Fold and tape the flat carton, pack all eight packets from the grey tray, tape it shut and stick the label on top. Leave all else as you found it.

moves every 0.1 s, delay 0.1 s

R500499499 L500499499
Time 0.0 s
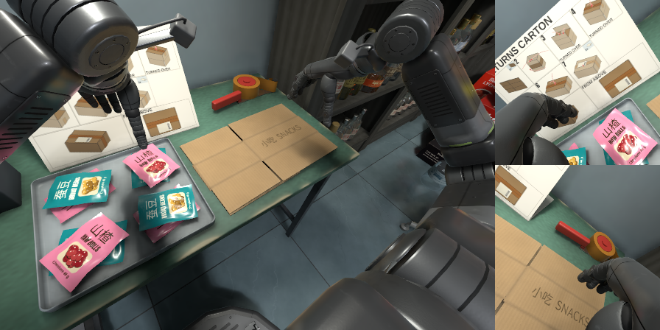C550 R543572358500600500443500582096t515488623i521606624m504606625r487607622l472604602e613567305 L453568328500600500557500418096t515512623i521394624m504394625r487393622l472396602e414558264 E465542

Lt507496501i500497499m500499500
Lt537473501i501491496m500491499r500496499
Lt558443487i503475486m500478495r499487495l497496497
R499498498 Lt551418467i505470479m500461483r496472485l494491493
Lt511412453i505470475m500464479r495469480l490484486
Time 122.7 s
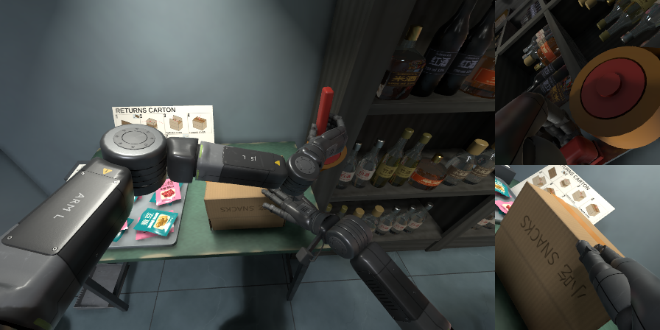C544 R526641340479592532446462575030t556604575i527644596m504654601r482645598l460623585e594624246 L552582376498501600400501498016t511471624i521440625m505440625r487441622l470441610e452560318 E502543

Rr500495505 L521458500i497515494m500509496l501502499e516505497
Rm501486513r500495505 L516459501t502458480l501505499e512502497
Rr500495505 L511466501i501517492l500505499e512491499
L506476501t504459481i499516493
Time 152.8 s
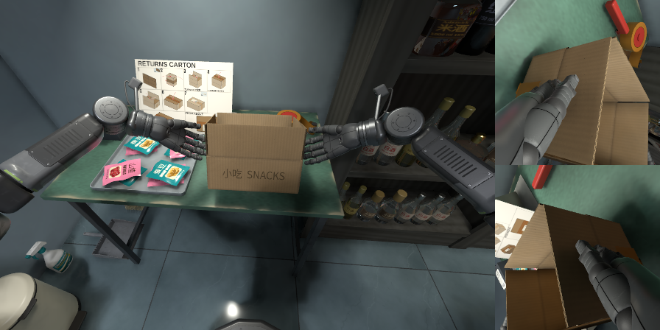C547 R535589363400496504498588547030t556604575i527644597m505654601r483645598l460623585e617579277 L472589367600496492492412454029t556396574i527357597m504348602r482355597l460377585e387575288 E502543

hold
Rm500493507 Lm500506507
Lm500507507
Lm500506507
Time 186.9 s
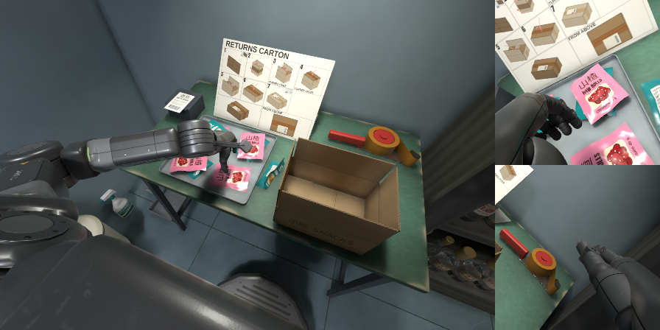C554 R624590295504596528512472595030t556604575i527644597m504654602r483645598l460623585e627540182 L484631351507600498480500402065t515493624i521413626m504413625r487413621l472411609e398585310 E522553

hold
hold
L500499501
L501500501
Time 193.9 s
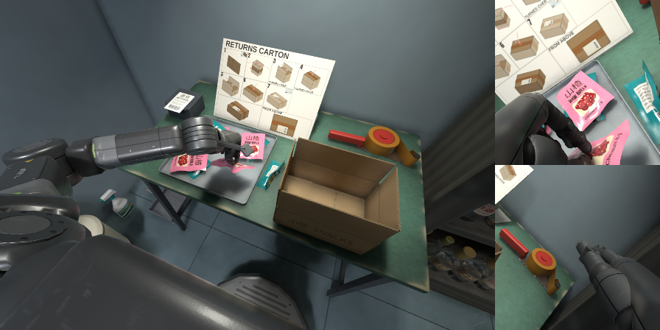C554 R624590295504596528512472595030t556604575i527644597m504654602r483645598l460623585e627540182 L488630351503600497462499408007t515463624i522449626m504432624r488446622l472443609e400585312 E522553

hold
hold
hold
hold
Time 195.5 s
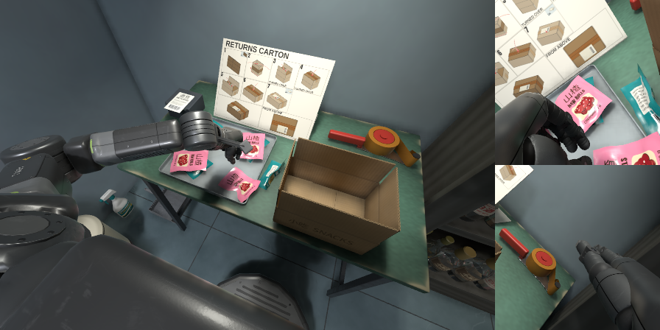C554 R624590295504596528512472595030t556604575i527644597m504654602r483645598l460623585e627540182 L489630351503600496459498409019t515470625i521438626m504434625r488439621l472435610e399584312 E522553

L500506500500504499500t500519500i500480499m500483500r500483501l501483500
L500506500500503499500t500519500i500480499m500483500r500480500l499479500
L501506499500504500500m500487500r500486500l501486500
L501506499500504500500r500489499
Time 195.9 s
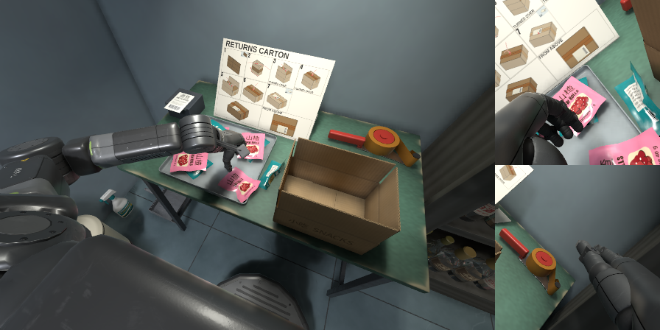C554 R624590295504596528512472595030t556604575i527644597m504654602r483645598l460623585e627540182 L489633351504600496455498411059t515490625i521416625m504416625r488419622l471414610e399584312 E522553

L501506499500504499500l501498499
L500505499500504499500
L500506499500504499500e497497499
L500506499500503499500r500499500e498497500
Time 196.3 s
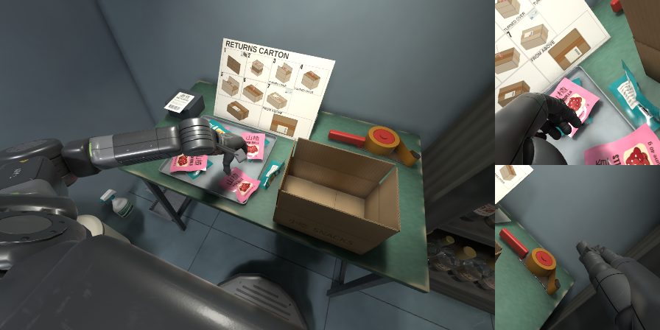C554 R624590295504596528512472595030t556604575i527644597m504654602r483645598l460623585e627540182 L489635350504600496449499414068t515495625i521412625m504412625r488412621l472410609e398584311 E522553

L500506500500503499500
L500505500500504500500l500501500
L501505499500504500500
L501506499500504499500
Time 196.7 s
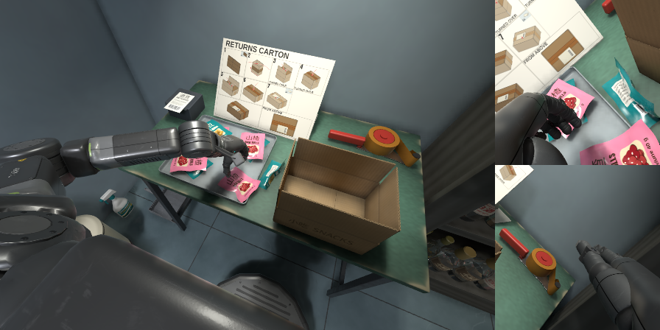C554 R624590295504596528512472595030t556604575i527644597m504654602r483645598l460623585e627540182 L490638350505600496444499417068t515495625i521412625m504412625r488411621l472411609e397583311 E522553

L500506499500504499500l501501501
L500506500500504500500
L500505500500503500500
L500503500500502499500l500498500
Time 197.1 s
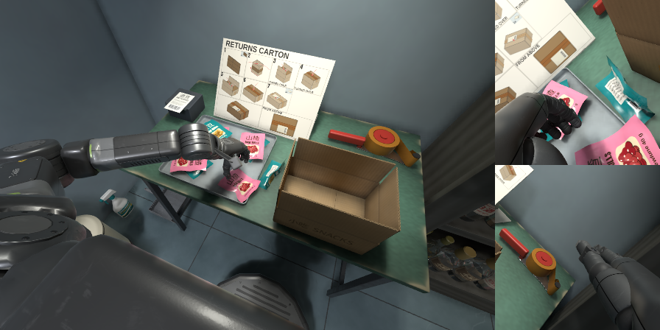C554 R624590295504596528512472595030t556604575i527644597m504654602r483645598l460623585e627540182 L490640349505600496440499420068t515495625i521412625m504412625r488411621l473411609e397584310 E522553

hold
L500500500
hold
hold
L500515500500500501500
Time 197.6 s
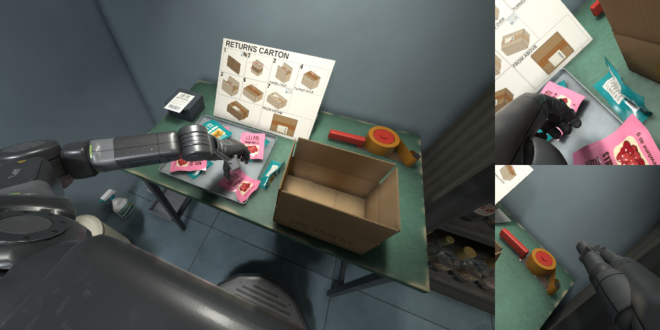C554 R624590295504596528512472595030t556604575i527644597m504654602r483645598l460623585e627540182 L490641349506600496439500420068t515495625i521412625m504412625r488411621l473411609e397584310 E522553

L500529500
L500533499
L500524500
L500513500
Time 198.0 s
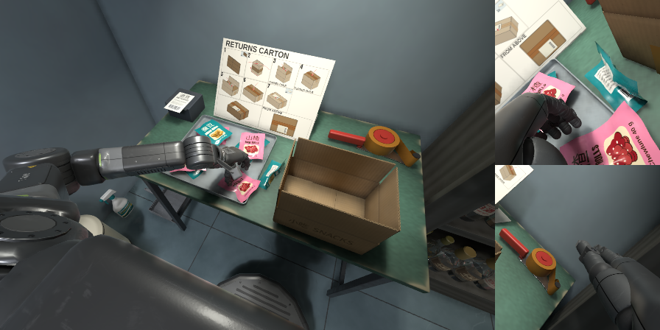C554 R624590295504596528512472595030t556604575i527644597m504654602r483645598l460623585e627540182 L490651349505600495439499420068t515495625i521412625m504412625r488411621l473411609e398588309 E522553

hold
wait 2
L499500501
L499502501
L500503500
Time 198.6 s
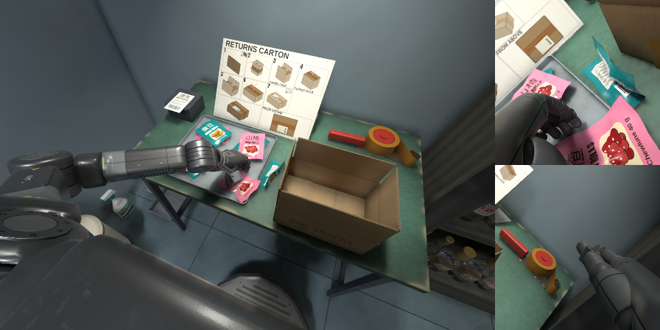C554 R624590295504596528512472595030t556604575i527644597m504654602r483645598l460623585e627540182 L490653349505600496439500420068t515495625i521412625m504412625r488411621l473411609e399589308 E522553

L500503500
L500502500
L500503500
L500502500t500496500i500505500m500505500r500505500l499503500
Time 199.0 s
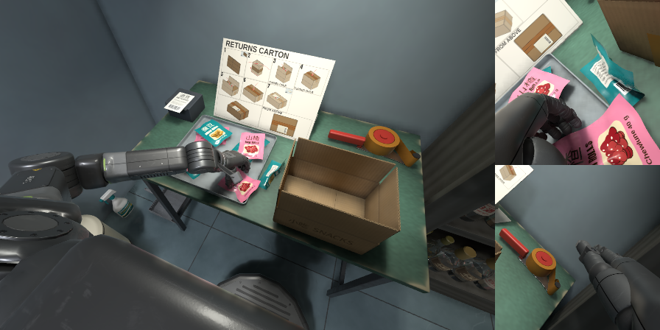C554 R624590295504596528512472595030t556604575i527644597m504654602r483645598l460623585e627540182 L490655349505600496439500420068t515495625i521412625m504412625r488411621l473411609e399590308 E522553

Ll499503500
L499501500i500505500r500505500l499502500
L500502500t500496500i500505500m500505500r500505500l499499499
Li500505500m500505500r500505500l499497498
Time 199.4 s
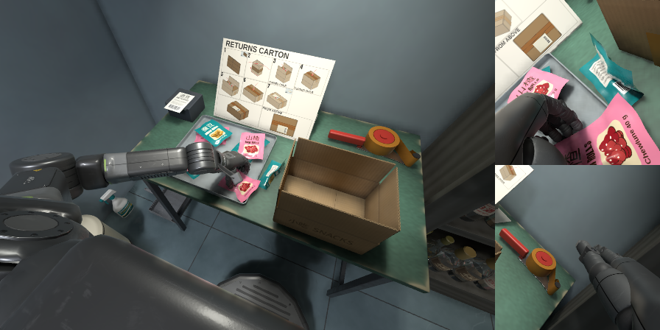C554 R624590295504596528512472595030t556604575i527644597m504654602r483645598l460623585e627540182 L490655349505600496439500420060t515492625i521418625m504416625r488417621l473418611e399590308 E522553

Li500505500r500505500
L499503501t500496500i500505500m500505500r500505500l499492498
Lt500496500i500505500m500505500r500505500
Lt501495500i500505500m500505500r500505500
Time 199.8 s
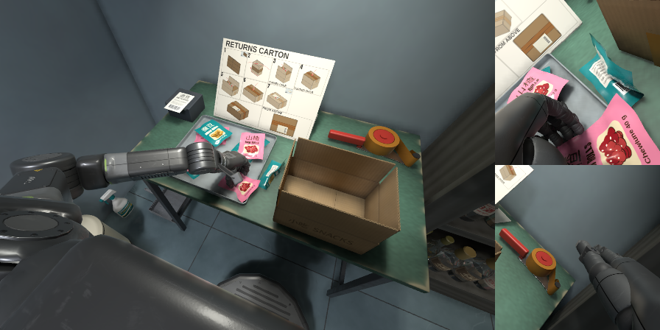C554 R624590295504596528512472595030t556604575i527644597m504654602r483645598l460623585e627540182 L490655349505600496439500420053t514490625i521423625m504420625r488422621l473414610e399590308 E522553

Lt501495500i500505500m500505500r500505500
Lt501495500i500505500m500505500r500505500
Lt501495500i500505500m500505500r500505500
Lt501495500i500505500m500505500r500505500
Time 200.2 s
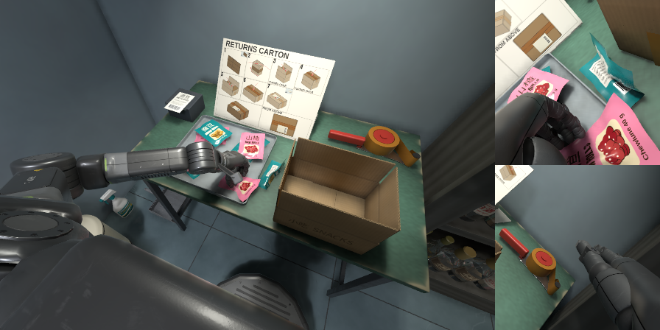C554 R624590295504596528512472595030t556604575i527644597m504654602r483645598l460623585e627540182 L490655349505600496439500421046t514488624i521429625m504425625r488428621l472410609e400590308 E522553

L499502500t501495500i500505500m500505500r500505500
Lt501494500i500506500m500505500r500505500
L499503500i500506500m500505500r500505500
Lt500494500i500507500m500506500r500505500
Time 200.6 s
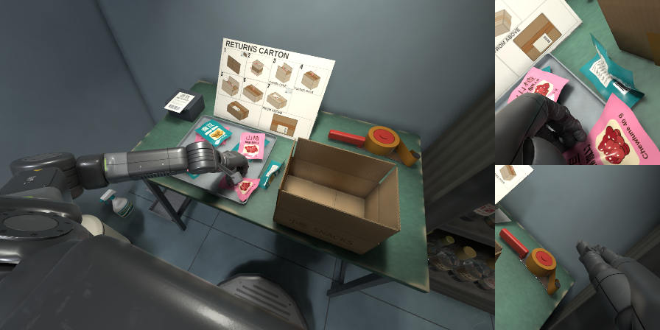C554 R624590295503596528512472595030t556604575i527644597m504654602r483645598l460623585e627540182 L490655349505600496439500420039t515486625i521434626m504430626r488434622l472410609e399590308 E522553

Li500507500m500506500r500505500
Lt500494500i500508500m500506500r500505500
Lt501498500i500509499m500506500r500505500
L499503499i500510499m500506500r500505500
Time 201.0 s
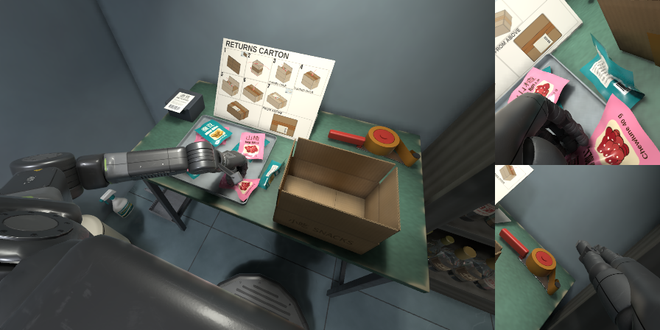C554 R624590295504596528512472595030t556604575i527644597m504654602r483645598l460623585e627540182 L490655350505600496439500420031t514484625i521440627m504437626r488439622l472410609e399590308 E522553

Li500509499m500506500r500506500
Li500508499m500506500r500506500
Li500508498m500507499r500506500
Lm500507499r500506499
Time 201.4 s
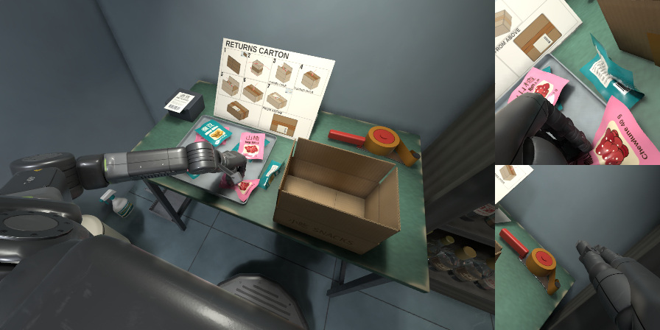C554 R624590295504596528512472595030t556604575i527644597m504654602r483645598l460623585e627540182 L490655349505600496439500420022t514484625i522449626m503445626r488447622l472410609e399590308 E522553

Lm500506500r500506499
Lm501506500
Lt501495500i499502499m501501500
Lt501490499i499504498m500501499
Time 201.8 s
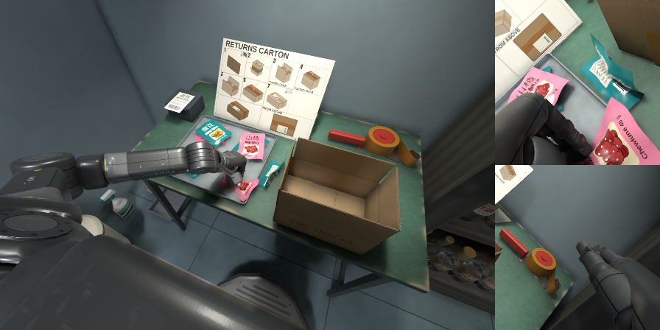C554 R624590295504596528512472595030t556604575i527644597m504654602r483645598l460623585e627540182 L490655349505600496439500420017t515483625i522452625m504451626r488452621l472410609e399590308 E522553

Lt501485498i499506497m500502498
Lt502484497i499507497
hold
L500502501m500502499
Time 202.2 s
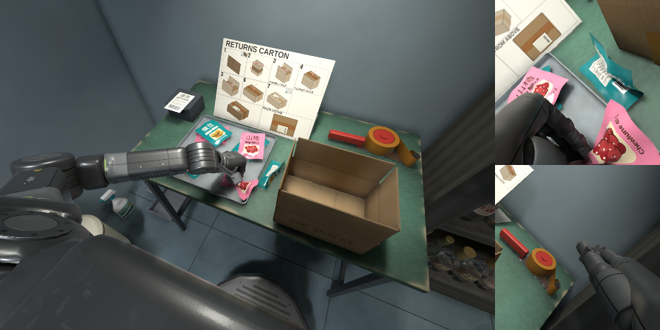C554 R624590296504596528512472595030t556604575i527644597m504654602r483645598l460623585e627540182 L490655349505600496439499420007t515474623i521454624m504451625r488453621l472410609e399590308 E522553

hold
hold
L499503500
hold
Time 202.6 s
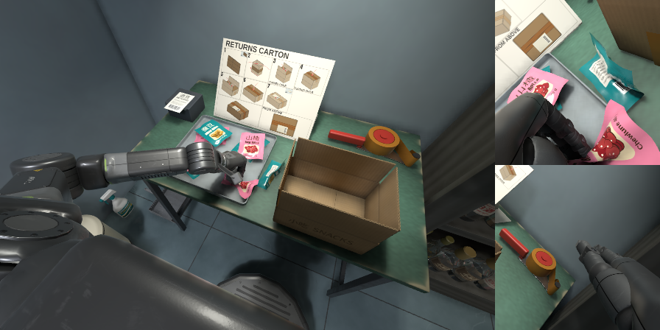C554 R624590295504596528512472595030t556604575i527644597m504654602r483645598l460623585e627540182 L490655349505600496439500420005t515473623i521454624m504452624r488453621l472410609e399590308 E522553

Lt501493499
hold
hold
Lm500502500
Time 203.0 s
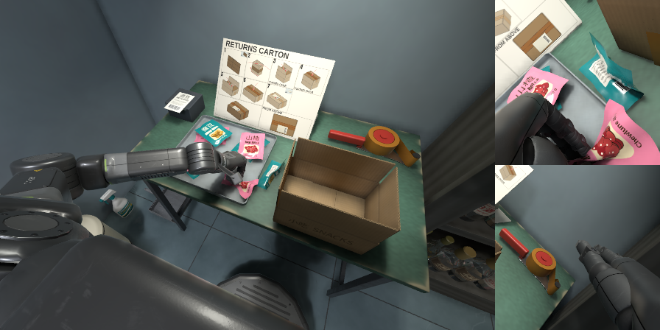C554 R624590295504596528512472595030t556604575i527644597m504654602r483645598l460623585e627540182 L490655349505600496439500420003t515471623i521454624m504452624r488453621l472410609e399590308 E522553

hold
Lt501494499
L499503500
Lt501494499
hold
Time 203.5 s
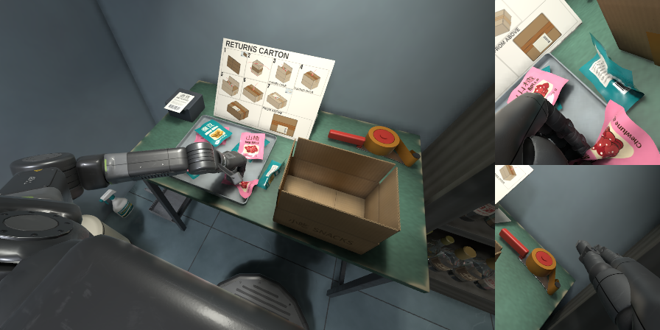C554 R624590295504596528512472595030t556604575i527644597m504654602r483645598l460623585e627540182 L490655349505600496439500420003t515471623i521453624m504453625r488453621l472410609e399590308 E522553

Lm501502499
Lt501494499
hold
hold
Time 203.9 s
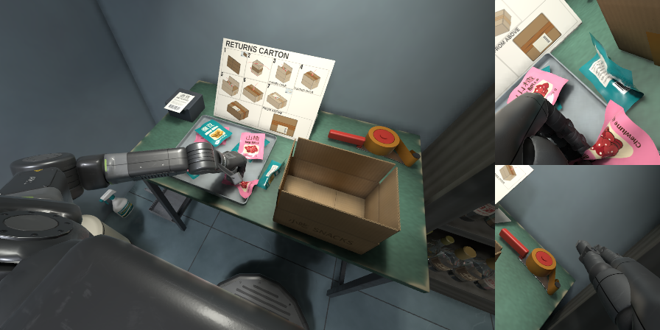C554 R624590295504596528512472595030t556604575i527644597m504654602r483645598l460623585e627540182 L490655349505600496439500420003t515471623i521453624m504453625r488453621l472410609e399590308 E522553

hold
L499494500
L499488500
L500481501
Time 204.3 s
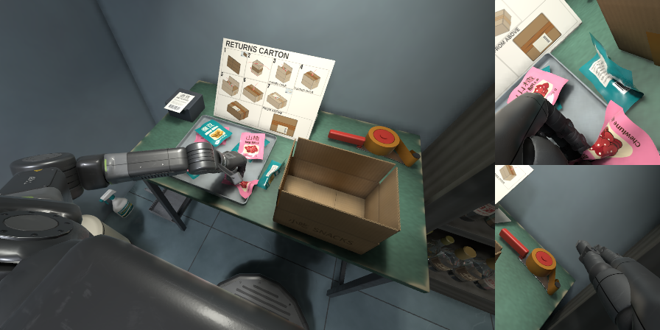C554 R624590295504596528512472595030t556604575i527644597m504654602r483645598l460623585e627540182 L490655349505600496439499420003t514471623i521453624m504453625r488453621l472410609e399590308 E522553

L500479500
L500475500t502493499
L500475500
L499483501
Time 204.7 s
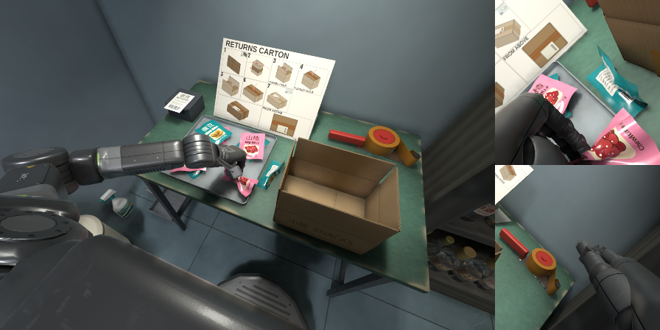C554 R624590295504596528512472595030t556604575i527644597m504654602r483645598l460623585e627540182 L490647349505600496439500420002t514471623i521454624m504453625r488453621l472410609e398587309 E522553

Lm500503499
hold
hold
hold
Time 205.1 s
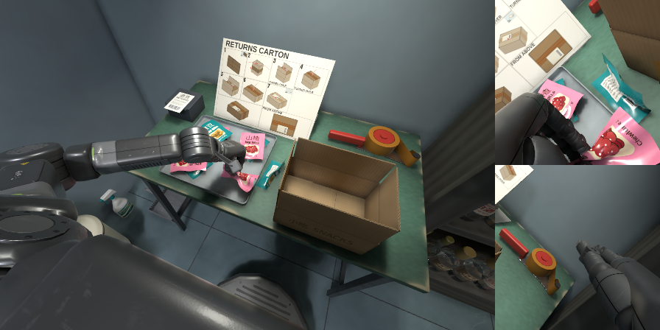C554 R624590295504596528512472595030t556604575i527644597m504654602r483645598l460623585e627540182 L490642349505600496439500420002t514470623i521453624m504453625r488453621l472410609e397585309 E522553

hold
hold
hold
hold
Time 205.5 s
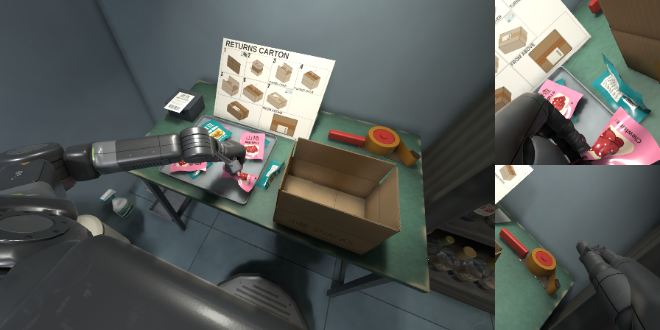C554 R624590295504596528512472595030t556604575i527644597m504654602r483645598l460623585e627540182 L490642349505600496439500420002t514470623i521454624m504454625r488453621l472410609e397585309 E522553

hold
Lt501493498
hold
L503490499500505501500t502488497i499508497m500504498
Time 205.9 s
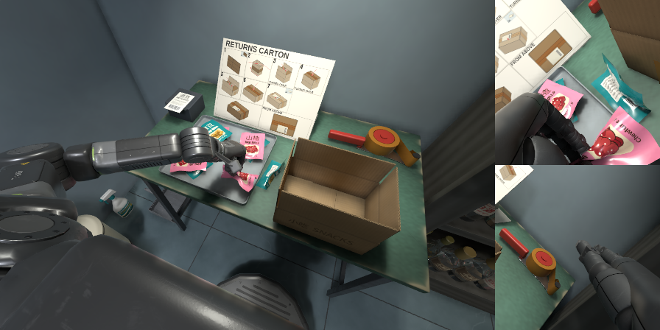C554 R624590295504596528512472595030t556604575i527644597m504654602r483645598l460623585e627540182 L490642349505600496439500420002t514470623i521453624m504454625r488453621l472410609e397585309 E522553

L508474497500512502500t502487497
L511460496501517503500i499509496
L512456495500520503500
L512456496500520503500t502487496
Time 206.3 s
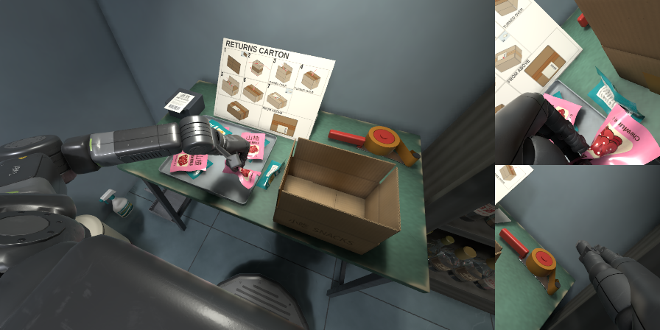C554 R624590295504596528512472595030t556604575i527644597m504654602r483645598l460623585e627540182 L493634348502600496429498430002t514470623i520453625m504453625r488453621l472410609e398582312 E522553

L513456496500520503500m501505497
L513455495500520504500
L512456495500520504500
L512457495499519504500e518483519
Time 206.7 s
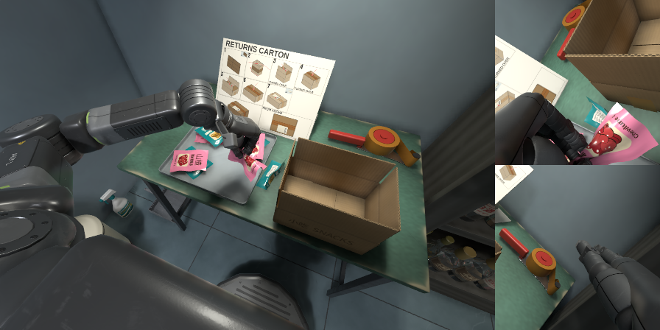C554 R624590295504596528512472595030t556604575i527644597m504654602r483645598l460623585e627540182 L498616346496600497412495453001t515469623i521452625m504453626r488453621l472410609e403576319 E522553

L513457495499519503500
L518462493500519503500
L525469490500518503500
L535480486500516503500
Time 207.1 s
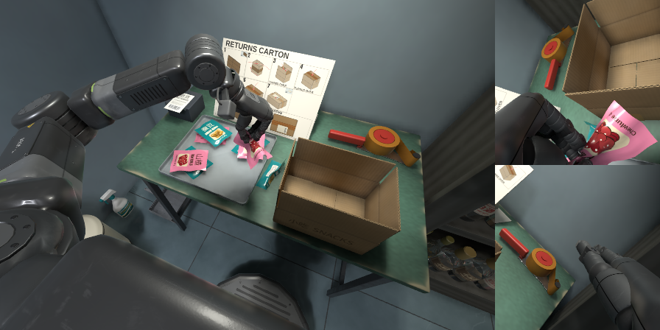C554 R624590295504596528512472595030t556604575i527644597m504654602r483645598l460623585e627540182 L505597343490599499402490481001t515469623i521452625m504453625r488453621l472410609e415569329 E522553

L544490482500514503500
L551497480500513502500
L554500478500512502500
L554501478500512502500
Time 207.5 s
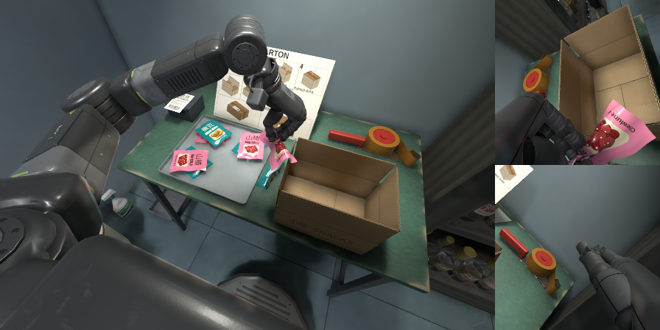C554 R624590295504596528512472595030t556604575i527644597m504654602r483645598l460623585e627540182 L523594336486599501401486501001t516469623i521452625m504453625r488453621l472410609e436569336 E522553

L554501478500512502500
L554500478500512502500
L554500478500512501500e557491497
L553502478501512501500e557492492
